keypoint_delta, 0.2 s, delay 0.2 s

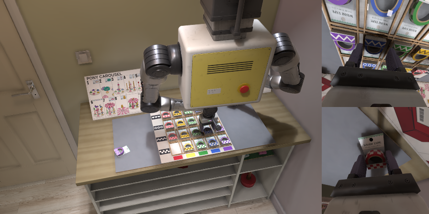R 430 1133 1260, 0 100 1, 50 -1 87, 50. L 221 1125 1021, 0 100 1, -98 0 -21, 60. Base. Camera 1183, -3 68 73, 100 5 0

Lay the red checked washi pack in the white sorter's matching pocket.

R462466465498501507503501494 L435474483506501483493501520 B500500500
